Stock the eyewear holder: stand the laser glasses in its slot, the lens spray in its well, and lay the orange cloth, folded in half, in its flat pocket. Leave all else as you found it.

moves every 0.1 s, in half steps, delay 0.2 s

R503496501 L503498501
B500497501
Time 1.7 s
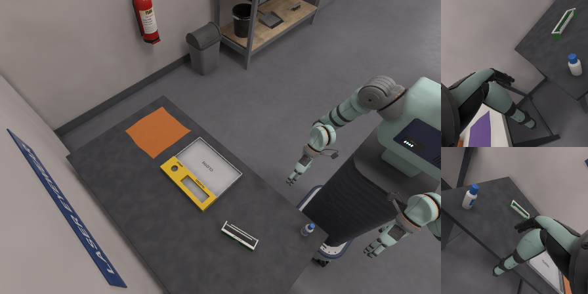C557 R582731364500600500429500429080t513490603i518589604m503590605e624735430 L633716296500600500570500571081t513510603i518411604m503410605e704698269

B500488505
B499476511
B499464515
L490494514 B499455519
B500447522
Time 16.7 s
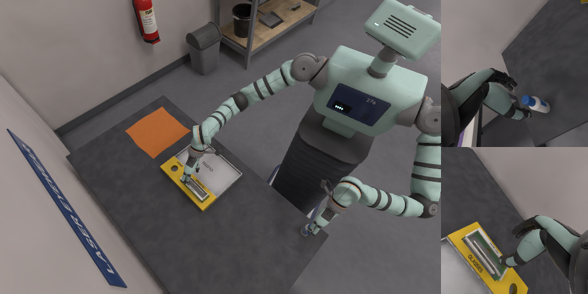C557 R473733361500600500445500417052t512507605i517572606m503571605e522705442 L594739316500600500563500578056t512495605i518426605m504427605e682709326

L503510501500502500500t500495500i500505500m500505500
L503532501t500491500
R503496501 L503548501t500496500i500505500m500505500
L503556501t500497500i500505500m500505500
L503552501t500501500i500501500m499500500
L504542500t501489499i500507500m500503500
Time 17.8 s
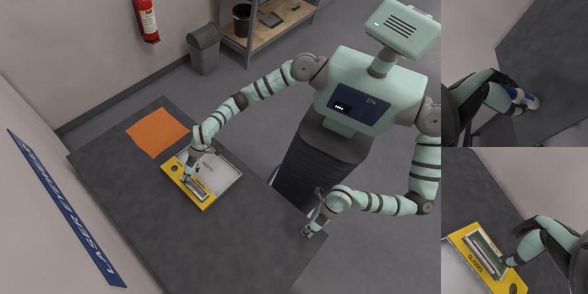C557 R473733361500600500445500417052t512507605i517572606m503571605e522705442 L594756316500600500563500577034t513483604i518437605m503436605e683714331

hold
hold
L504498500
hold
L504496499
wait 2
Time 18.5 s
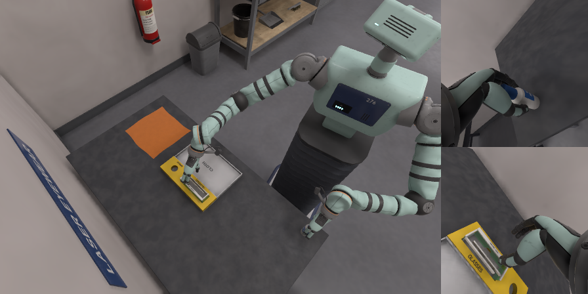C557 R473733361500600500445500417052t512507605i517572606m503571605e522705442 L594755316500600500563500577038t513486604i518435605m503435605e684714331

Lt500497500i500503500m500503500
Lt500495500i500505500m500505500
hold
Lt500496500i500505500m500505500
Lt500499500i500505500m500505500
Lt500501500i500499500m500505500
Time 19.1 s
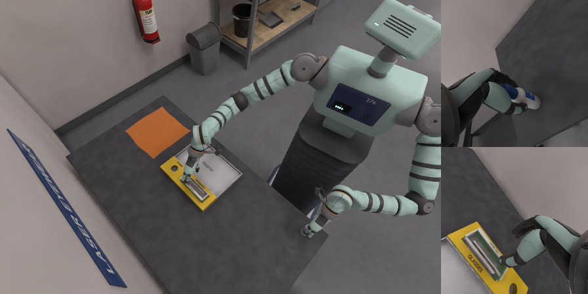C557 R473733361500600500445500417052t512507605i517572606m503571605e522705442 L594755316500600500563500577029t513482605i518440605m503440605e684714331

Li500499500m500505500
Lm500503500
Lt500491498i500507499m500501499
Lt501485497i500510498m500502499
L503494501t500490498i500507499m500501499
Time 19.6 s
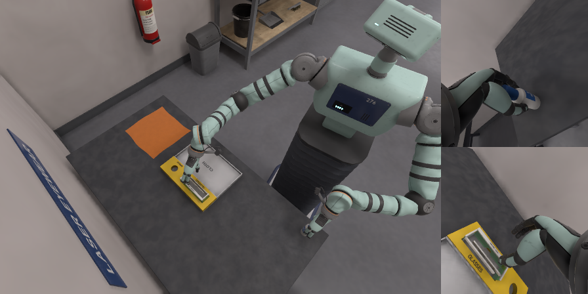C557 R473733361500600500445500417052t512507605i517572606m503571605e522705442 L594755316500600500563500577028t513483605i518441605m503445605e684714331

L503480501t501489498i499507498m500503499
L503462501t501488498i499509498m500504499e497484486
L503444501t501487497m500504498
L501436502t501486497i500510498m501505499
L501444502t501485496i500511497m501505498
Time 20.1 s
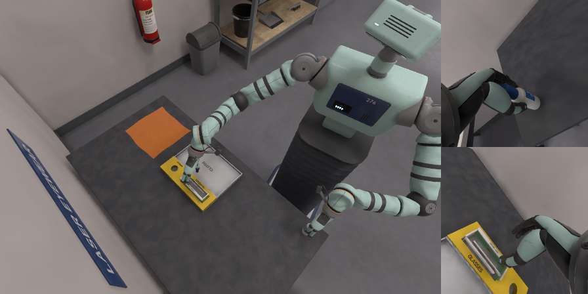C557 R473733361500600500445500417052t512507605i517572606m503571605e522705442 L594748316500600500563500577025t513481604i518442605m503445605e684711328

L503458501t502483495i500512496
L503476501t502481495i499513496m500506498
hold
hold
hold
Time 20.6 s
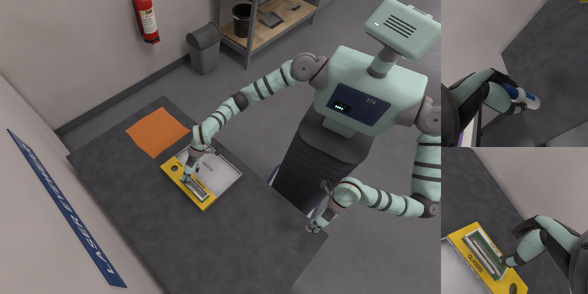C557 R473733361500600500445500417052t512507605i517572606m503571605e522705442 L594739316500600500563500577024t513481604i518442605m503445605e682709326

B500498499
B499492498
B499484497
B498476495
B497469493
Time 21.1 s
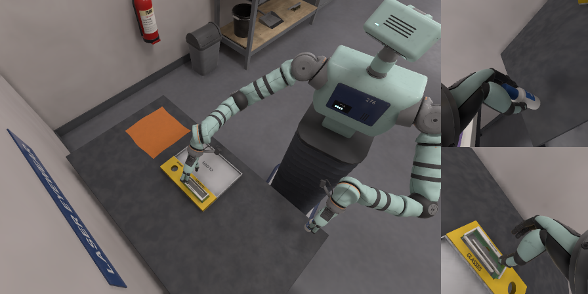C557 R471732364500600501444500417052t512507605i517572606m503571605e519705445 L591739318500600500564500577024t513481604i518442605m503445605e679709328

B497462491
B497456490
B496450489
B495445487
B495440486
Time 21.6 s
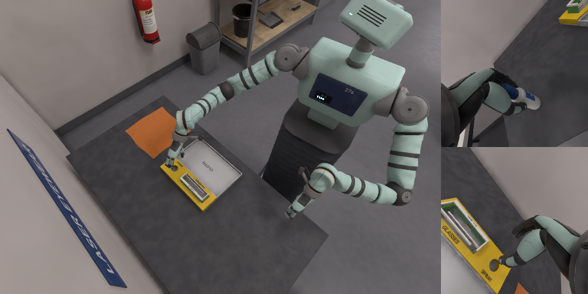C557 R450733384500600501441500419052t512507605i517572606m503571605e502705463 L569739334500600500566500575024t513481604i518442605m503445605e658709341

B494437486
B494434485
B494432485
B494431485
B494432484
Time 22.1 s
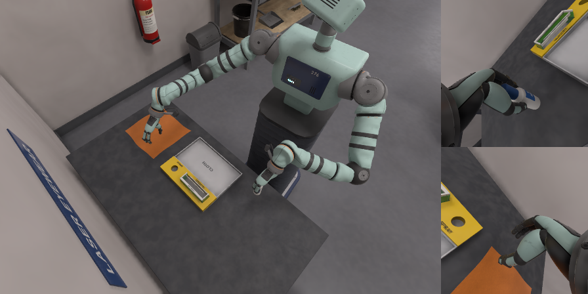C557 R420733417500600500437500423052t512507605i517572606m503571605e477705493 L536739360500600500571500571024t513481604i518442605m503445605e625709362

B494432484
B494433485
B494437486
B495441487
B495445487
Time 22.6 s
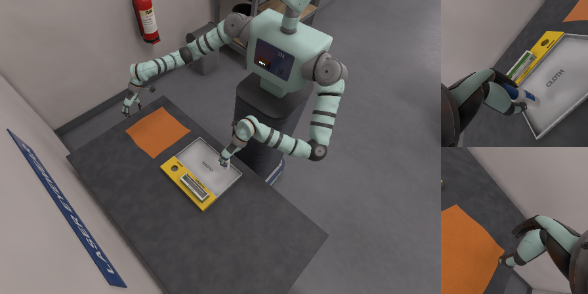C557 R390733454500600500432500426052t512507605i517572606m503571605e452705526 L503739391500600500575500567024t513481604i518442605m503445605e592709387

B496450488
B496455490
B497462492
B498468493
B498476494
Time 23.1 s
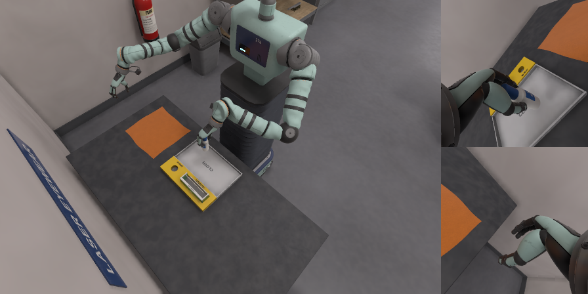C557 R371733481500600500429500429052t512507605i517572606m503571605e435705551 L480739413500600500577500563024t513481604i518442605m503445605e570709405

B498484496
B499491498
hold
hold
hold
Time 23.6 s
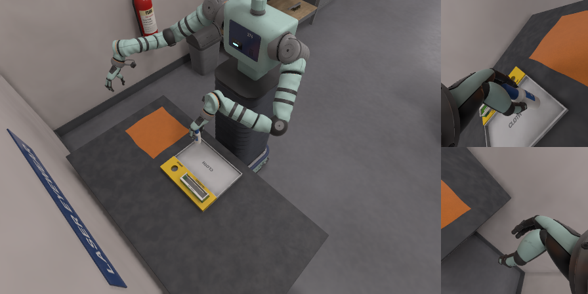C557 R365733490500600500428500430052t512507605i517572606m503571605e430705558 L474739420500600500578500562024t513481604i518442605m503445605e563709411

L501496502
hold
hold
hold
hold
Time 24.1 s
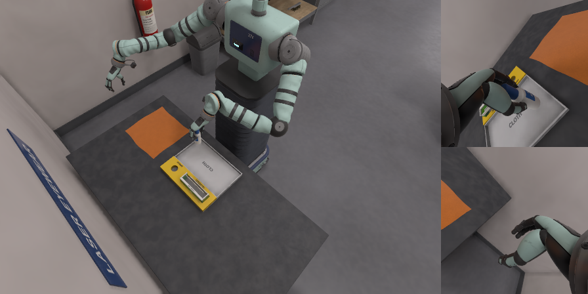C557 R365733490500600500428500430052t512507605i517572606m503571605e430705558 L474739420500600500578500562024t513481604i518442605m503445605e563709411

hold
L492498484499500503500
L477498466497500503500
L462500450496500506500
L454502438495498508500
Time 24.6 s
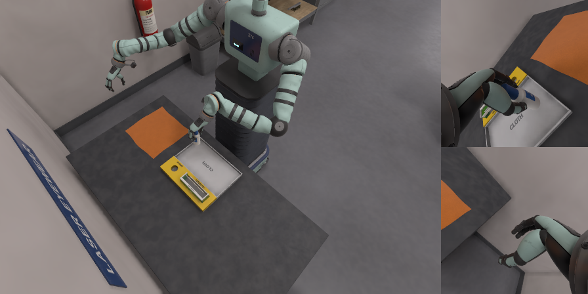C557 R365733489500600500428500430052t512507605i517572606m503571605e430705558 L471739416499600499578501562024t513481604i518442605m503445605e561708411

L450500433493498509500
L451500431493500509500
L452500433493500509500
L453500436493500511500
L461498446493500509500e470480499
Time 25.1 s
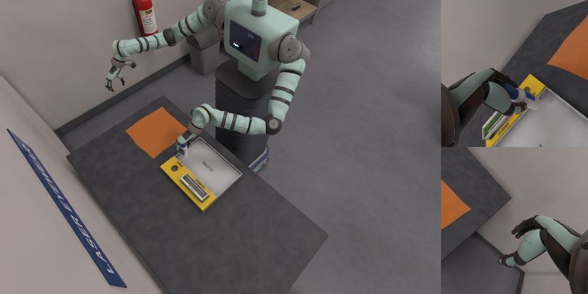C557 R365733489500600500428500430052t512507605i517572606m503571605e430705558 L457741397493600494577510563024t513481604i518442605m503445605e553703410

L472498459494498507500e474482499
L488506479
L498512494499500503500
L504514499
L504510500
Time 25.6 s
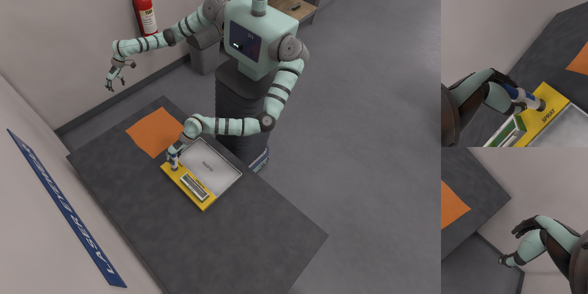C557 R365733489500600500428500430052t512507605i517572606m503571605e430705558 L449743388489599490576515563024t513481604i518442605m503445605e547700410

L503508501
L503506501
L503502501
L503500501
hold
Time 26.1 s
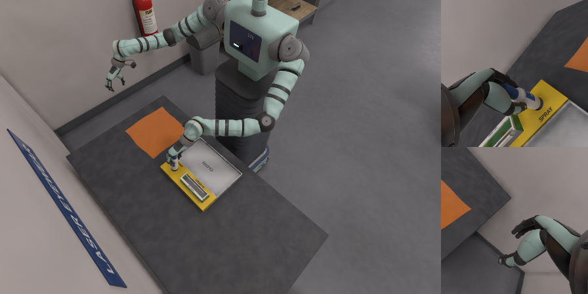C557 R365733489500600500428500430052t512507605i517572606m503571605e430705558 L450746388488599490576516563024t513481604i518442605m503445605e548702411

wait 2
L502498499
L500502500499500503500
L500504500
L503504501501502502500
L505504502
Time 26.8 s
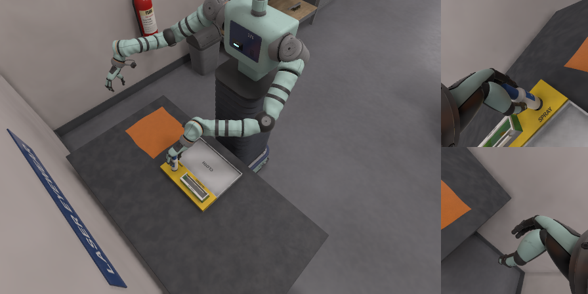C557 R365733489500600500428500430052t512507605i517572606m503571605e430705558 L449747388487599490576516563024t513481604i518442605m503445605e547702412

L507506502
L504506500502500499500
L499504498504500494500
L497504497507500491500
L496504495507498491500
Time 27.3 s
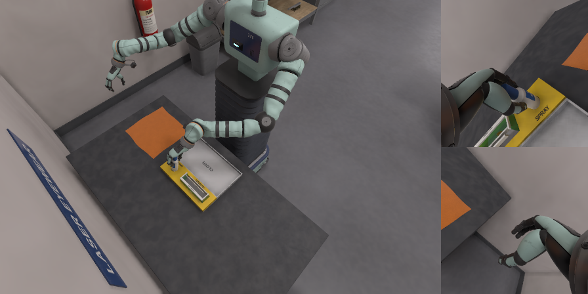C557 R365733489500600500428500430052t512507605i517572606m503571605e430705558 L449750388488599491577515562024t513481604i518442605m503445605e547702412

L496504495507498491500
L497504497506500493500
L499504496506500493500
L499504496506500493500
L499504496
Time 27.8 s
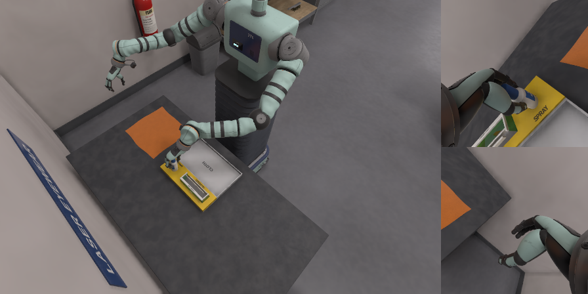C557 R365733489500600500428500430052t512507605i517572606m503571605e430705558 L448752387496600498577504563024t513481604i518442605m503445605e541699413

L502506499501500497500
L503504501
hold
hold
Rt500496500i500505500m500505500 Lt501488497i500508498m500504498
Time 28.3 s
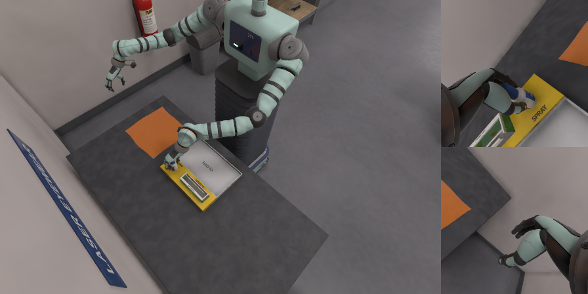C557 R365733489500600500428500430052t512507605i517572606m503571605e430705558 L447754386499600500577500563024t513481604i518442605m503445605e538699415

Rt500490500i500510500m500511500 Lt500498500i500501500m500501500
Rt501485499i500515499m500515500 Lt500501500i500499500m500499500
Rt501486499i500513499m500514500 Lt500501500i500498500m500498500
Lt500502500i500498500m500498500
Lt500502500i500498500m500497500
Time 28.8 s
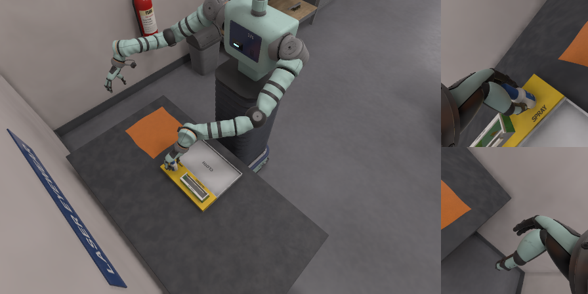C557 R365733489500600500428500430080t513493604i518587605m503586606e430705558 L447754386499600500577500563028t513483605i518440605m503444605e538699415

Lt500507500i500493500m500490500
Lt500511500i500488500m500485500
hold
hold
hold
